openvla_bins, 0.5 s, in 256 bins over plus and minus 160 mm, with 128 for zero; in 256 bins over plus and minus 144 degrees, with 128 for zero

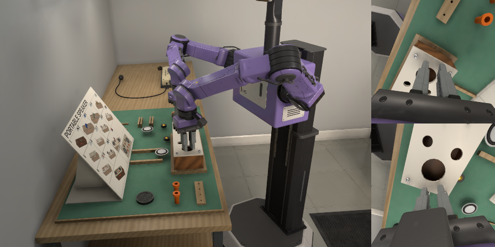R -19 -29 1422, 4 89 45, -82 29 -50, 19. L 10 83 1197, 3 89 45, -92 21 -34, 19. Base. Camera 732, -4 -89 -45

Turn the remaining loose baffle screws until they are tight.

116 132 129 126 78 103 52 150 126 128 126 82 104 52 128 128 128
